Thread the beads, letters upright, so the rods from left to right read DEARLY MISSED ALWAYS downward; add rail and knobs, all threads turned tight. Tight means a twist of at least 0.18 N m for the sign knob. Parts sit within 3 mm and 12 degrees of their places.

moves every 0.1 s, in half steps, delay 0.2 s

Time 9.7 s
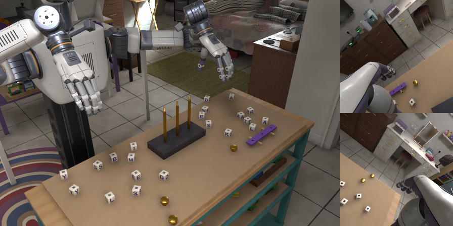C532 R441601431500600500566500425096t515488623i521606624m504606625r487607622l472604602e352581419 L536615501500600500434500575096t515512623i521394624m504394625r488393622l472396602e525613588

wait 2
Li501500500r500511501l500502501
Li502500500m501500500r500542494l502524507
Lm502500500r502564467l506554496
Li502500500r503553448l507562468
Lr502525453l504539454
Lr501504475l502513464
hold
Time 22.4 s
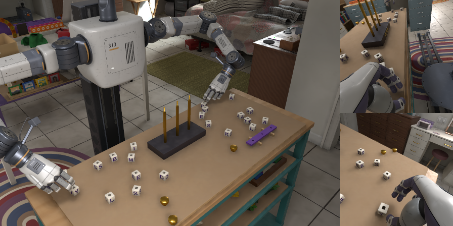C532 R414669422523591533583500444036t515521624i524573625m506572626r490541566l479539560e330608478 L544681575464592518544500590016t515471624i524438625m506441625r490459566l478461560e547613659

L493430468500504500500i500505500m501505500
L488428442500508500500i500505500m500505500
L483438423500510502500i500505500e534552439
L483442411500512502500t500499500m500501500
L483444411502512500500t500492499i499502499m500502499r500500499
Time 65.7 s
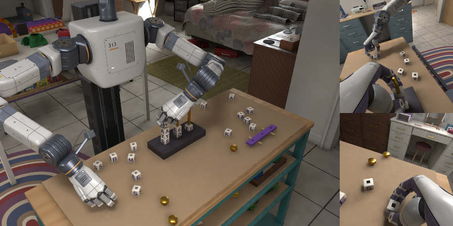C532 R448681418532591526563500422021t515528625i524564626m506564626r490540566l478540559e348614463 L493654483470591530572501569019t515470624i524437625m506436625r490457556l478458551e544633560

R523436523500486500500r500500497l500500498 L502498498t500504500i500495500m500495500
R542442540500476500500r500500497l500500498 L510492490
R554456554500466500500e523492483 L521488479t500505500i500495500m500495500r500501502l500501501
R562464562500462500500r500501497l500501498e537494477 L539482471500498500500i500496500r500501506l501503503
R564466564502462500500e539498477 L555482474500494500500r500501505l501502505
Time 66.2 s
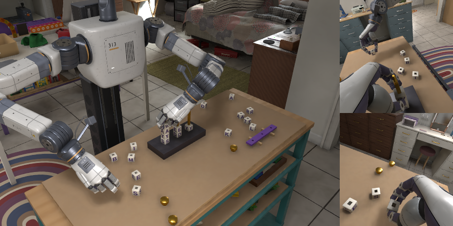C532 R451670421530592527568499427019t515530624i524563625m506563625r490540561l479540555e348612462 L493655483470591530572501569027t515474624i524432625m506432625r490458556l478458551e544633559

R563466568502462500500e547496474 L570490503500484498500
R563466568500462500500r500501498l500501498e547498476 L582504539500474498500r500500502l500500502
R563466568500462500500e557498474 L588512563500468500500r500500502l500500502
R565466568500460500500 L591516571500466500500
R564466566500460500500t501521493r499501499l500500499 L591518573500466500500r500500502
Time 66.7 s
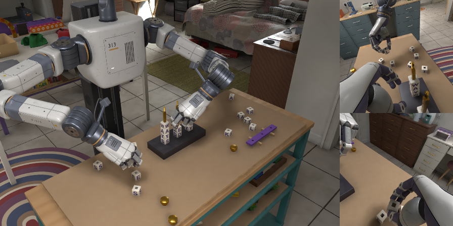C532 R468660439518592536590500456019t515529624i524563625m506563625r490541558l478541553e359611456 L508652481468591527565500576035t515478624i524428625m506428625r490460562l479461556e548630563

R562466566500462500500 L589518573500466500500t500501500r500500502l500500502
R562466566502462500500 L589516573500466500500
R562466566502462500500 L589516573502466500500r500500502e522498607
R564466566500462500500e585488485 L589518573502468500500l501500501e516492603
R564466566500462500500 L589518571500468500500
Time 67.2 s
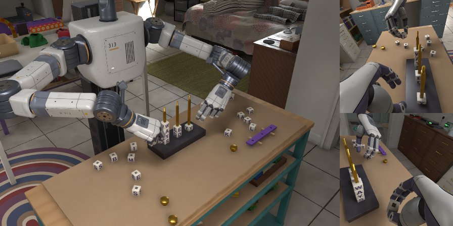C532 R484651457504592540599500490019t515529624i524563625m506563625r490542556l478542551e376611450 L531657499462591515539501592036t515479624i524428625m506428625r490460565l478461558e558635591

R562466566500462500500 L589516571500466500500
R560466566500464500500 L587516573500466500500
R563466568500464498500 L587516573500466500500
R565466568500462500500e603486512 L589516573500466498500
R563468568500462500500e603482520 L589518571500468498500
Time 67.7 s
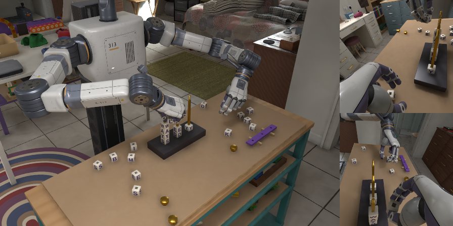C532 R499643474491592539597500523019t515529624i524563625m506563625r490542556l478542551e400608448 L554661517459591503509500600036t515479624i524428625m506428625r491460566l479461559e560633617

R563468568500462500500e603482528 L589516573500468500500
R560468566500462500500e605484536 L587518573502466500500
R558468562500464500500e600484542 L589516573500466500500
R546474548500474500500 L585516569500468500500
R527486533500484500500 L576516563500470500500
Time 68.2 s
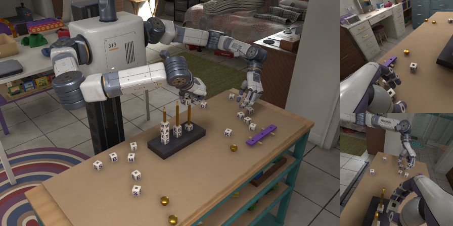C532 R515634491478592534584500555019t515529624i524563625m506563625r490542556l478542551e427605454 L577665535460591491479500598036t515479624i524428625m506428625r491460566l479461559e557628636

R513492514500492500500 L558510548502478498500
L535506531502486498500
L517504513500492500500
hold
hold
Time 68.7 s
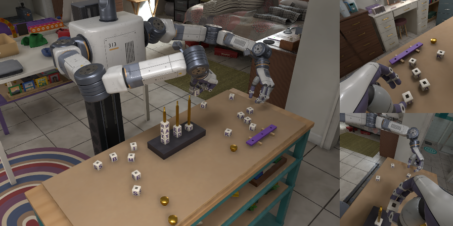C532 R522630499473592530575500566019t515529624i524563625m506563625r490542556l478542551e439602460 L594668549463591483458500591036t515479624i524428625m506428625r491460566l479461559e554624645

hold
R490504510 L496508496
R483506523 L492518494
R477514529502500500500 L486534491502500498500
R479520525 L482542489
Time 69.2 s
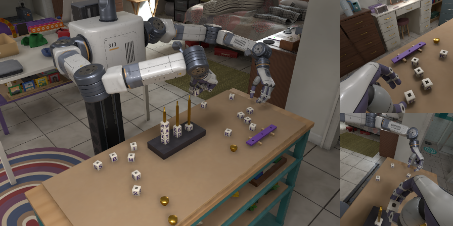C532 R521630499473592530575500566019t515529624i524563625m506563625r490542556l478542551e438603460 L595669550463591482456500590036t515479624i524428625m506428625r491460566l479461559e554624646

R487526515 L482542489e500506498
R496528506 L488534490t500496500i500505500m500504500e500504498
R500532502 L492526494
R500534500e498510498 L492522496t500496500i500505500
R500540498 L494512498t500497500i500505500m500504500
